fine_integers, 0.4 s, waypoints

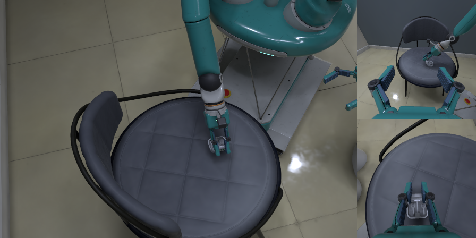R 600 104 529, 47 46 -75, 70 -71 0, 21. L 381 338 733, 81 -55 -22, -57 -82 -4, 96. Camera 1162 359 1722, -42 -31 -85, -53 85 -5
59952,10382,52939,-25103,-10325,-9440,2093,38139,33824,73325,21078,-6947,17070,9600

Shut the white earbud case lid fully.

58536,8981,53545,-25263,-10095,-9454,2094,38090,33827,73352,21072,-6943,17079,9598
